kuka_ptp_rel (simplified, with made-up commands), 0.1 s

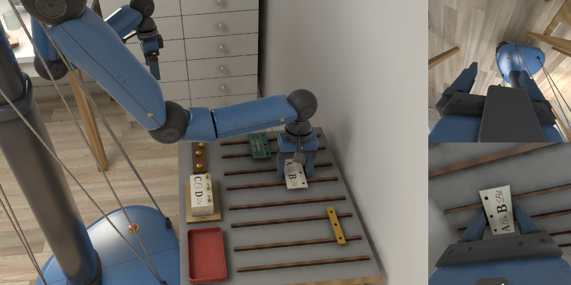R joints 6 20 74 0 -95 -81, 557 -262 20, -1 0 -100, -97 25 1, 66. L joints 18 -21 133 0 -111 -18, 281 280 90, 0 0 -100, 0 -100 0, 94. Torso joints 720. Base. Camera 142 -1017 880, 19 73 -66, 95 -29 -5

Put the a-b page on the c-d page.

R: PTP_REL {A1 0.00, A2 -0.03, A3 0.14, A4 0.00, A5 -0.11, A6 0.00}
R: GRIP(50.7)
